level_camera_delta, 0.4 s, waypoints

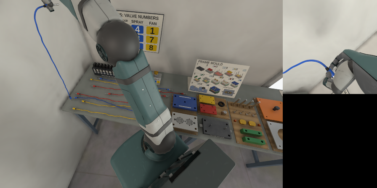R -424 228 642, -27 92 29, -62 -40 68, 1, tips 18 35 106, 18 57 108, 7 45 63. Base. Head -37 55. Camera 953, 0 82 57, 100 0 0

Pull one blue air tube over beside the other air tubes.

R425499498510492510499t502513493i503486490m500500500 B500500500
